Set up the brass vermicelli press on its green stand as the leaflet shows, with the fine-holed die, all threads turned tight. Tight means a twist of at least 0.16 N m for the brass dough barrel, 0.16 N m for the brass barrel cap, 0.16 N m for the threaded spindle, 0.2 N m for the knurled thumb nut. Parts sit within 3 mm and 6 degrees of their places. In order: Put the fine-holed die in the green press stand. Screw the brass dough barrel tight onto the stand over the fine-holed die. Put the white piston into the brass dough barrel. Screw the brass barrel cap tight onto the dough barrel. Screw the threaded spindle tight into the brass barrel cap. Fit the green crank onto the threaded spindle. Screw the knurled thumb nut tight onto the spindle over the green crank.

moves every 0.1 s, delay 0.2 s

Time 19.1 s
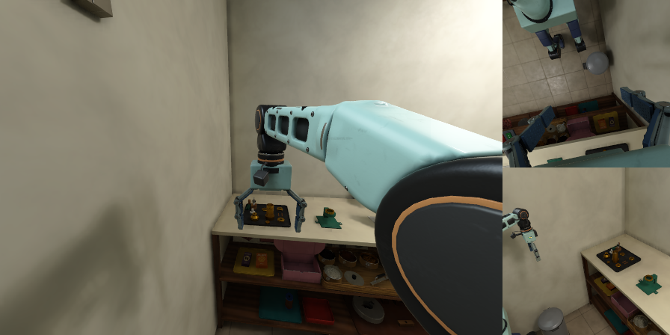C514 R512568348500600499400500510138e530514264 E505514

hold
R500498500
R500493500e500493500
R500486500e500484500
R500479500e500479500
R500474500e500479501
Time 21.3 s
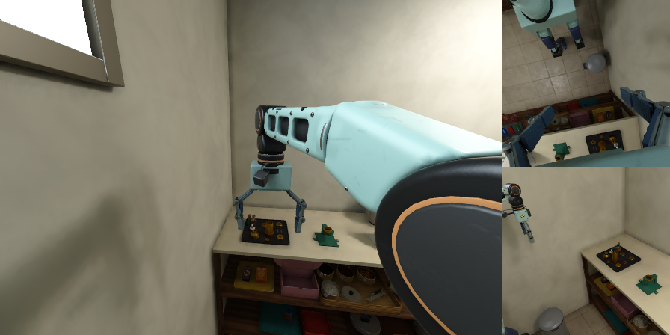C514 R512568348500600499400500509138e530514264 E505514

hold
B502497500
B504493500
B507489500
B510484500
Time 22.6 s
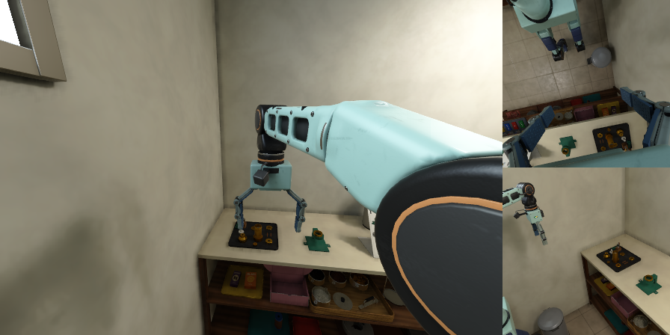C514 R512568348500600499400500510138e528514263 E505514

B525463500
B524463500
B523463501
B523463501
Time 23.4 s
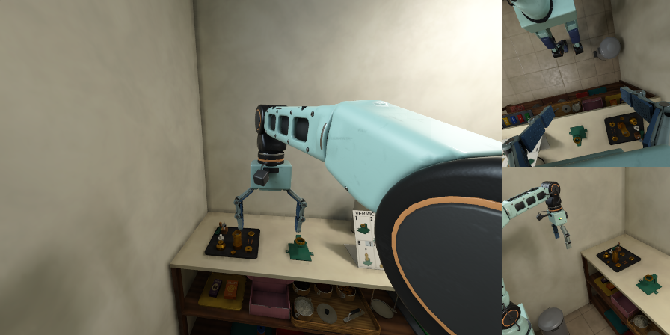C514 R512568348500600499400500510138e530514264 E505514

B515478500
B512482501
B509486501
B506490500
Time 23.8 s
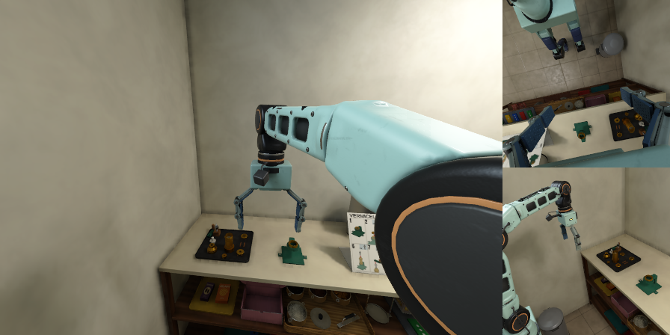C514 R512568348500600499400500510138e529514263 E505514

B504494500
hold
hold
hold
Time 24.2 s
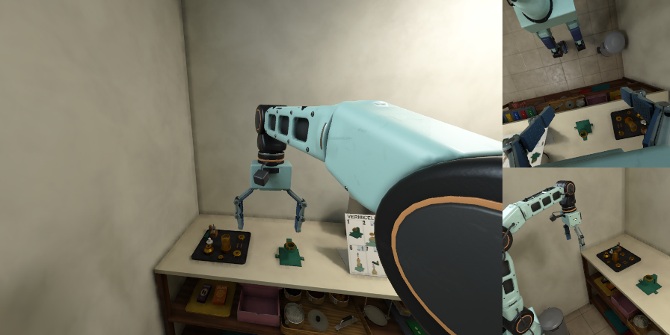C514 R512568348500600499400500510138e530514264 E505514

hold
hold
B502500501
B508501504
B518503508
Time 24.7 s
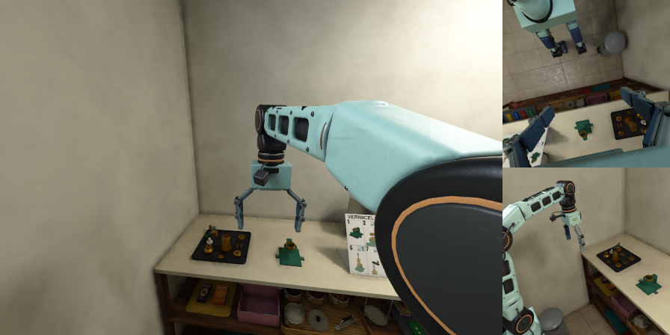C514 R512568348500600499400500510138e530514264 E505514

B528504512
B538505517
B546507521
B554508524
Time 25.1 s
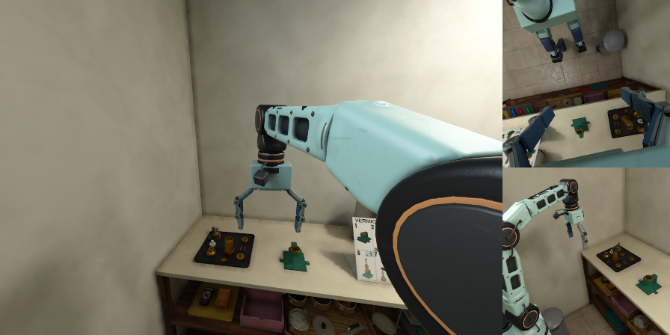C514 R512568348500600499400500510138e530514264 E505514

B559509526
B563510528
B565510529
B567511530
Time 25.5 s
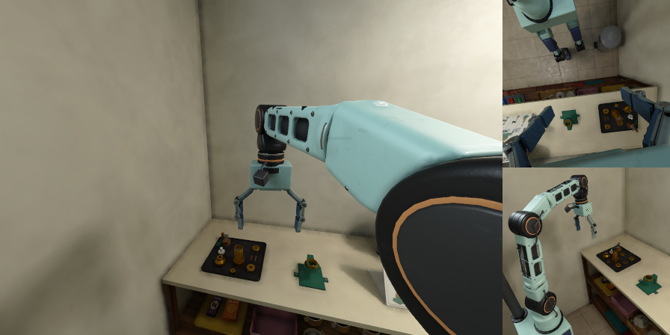C514 R512568348500600499400500510138e530514263 E505514

B568511530
B565510529
B563510529
B558509527
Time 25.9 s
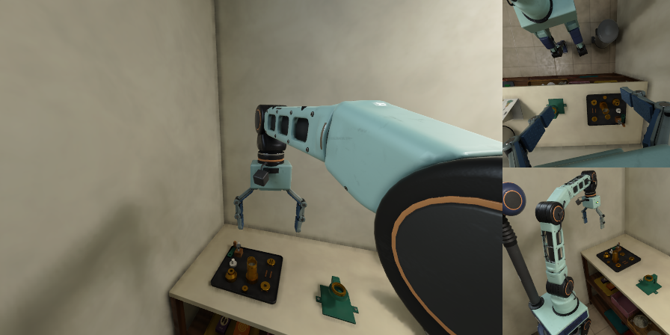C514 R512568348500600499400500510138e531514260 E505514

B552508523
B544507519
B536506516
B527504513
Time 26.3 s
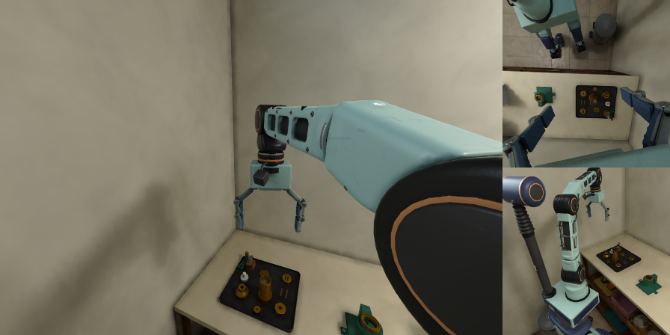C514 R512568348500600499400500510138e530514264 E505514

B517502508
B507501503
hold
hold
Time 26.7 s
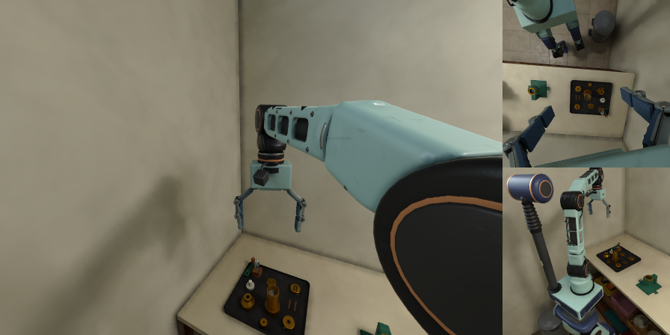C514 R512568348500600499400500510138e530514263 E505514

hold
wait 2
E499501
E486517
E461545
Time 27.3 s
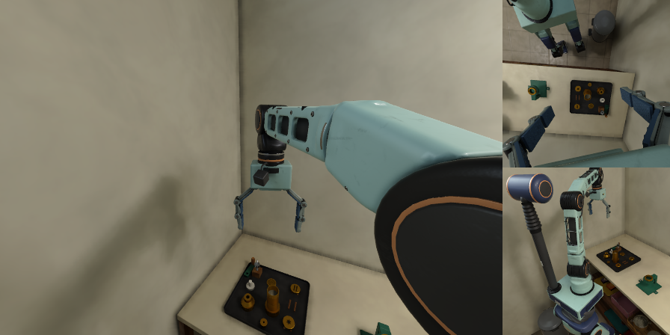C514 R512568348500600499400500509138e530514264 E505514

E433577
E415598
E414600
E431580
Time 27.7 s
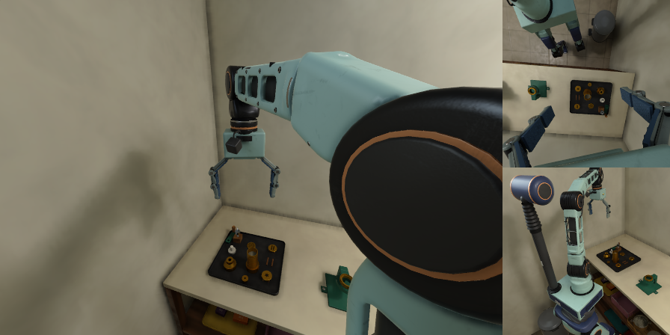C529 R484561349500600499401500487138e521508271 E492529

hold
hold
hold
hold
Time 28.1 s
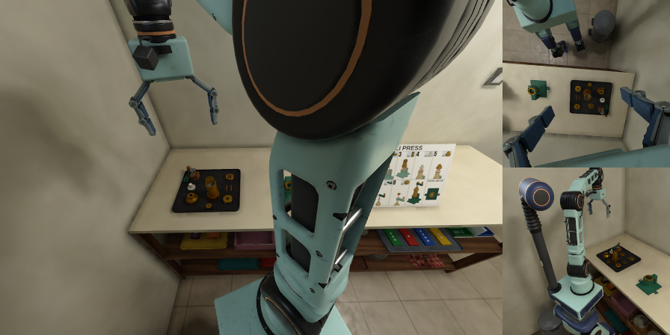C545 R456555344501600499407500464138e510501277 E478544

hold
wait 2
R499505503500499500460
R498513506500498500460
R497526513500497500460
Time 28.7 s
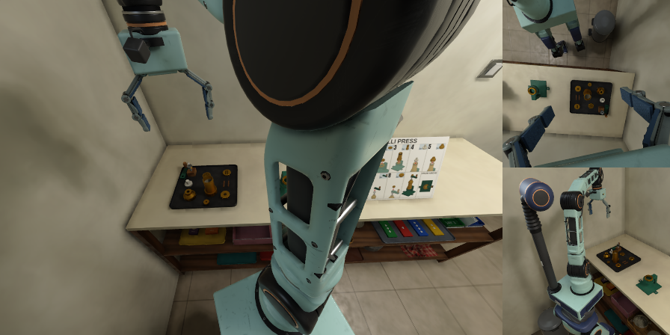C545 R455555344501600499407500464138e509501277 E478545

R495538519500496500460
R493547525500496500460
R492551528501496500460
R491553532501496500470
